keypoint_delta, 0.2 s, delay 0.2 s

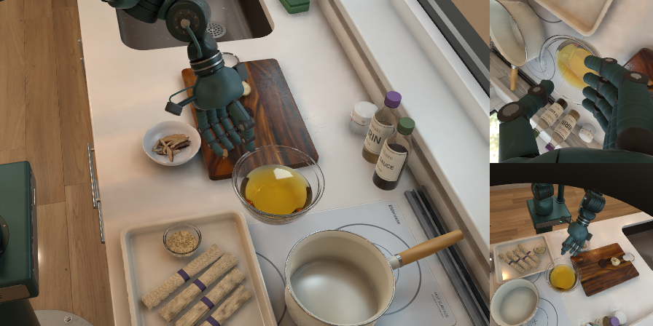R 35 827 769, 39 83 -39, -53 55 65, 39, tips 0 -33 145, 35 24 147, 12 24 147, -12 24 147, -35 24 147. Camera 999, 4 76 65, 100 -6 0

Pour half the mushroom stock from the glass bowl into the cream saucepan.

R480538549532469504537476476t500508500i500499500m500499500r500499500l500499500
